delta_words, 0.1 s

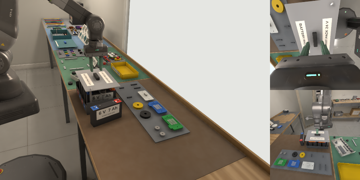R -172 393 925, 0 100 0, -89 0 -45, 37. Base. Camera 1433, 4 48 88, 100 -8 0

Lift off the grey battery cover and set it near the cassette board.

R right 1 down 25 tipaway 0
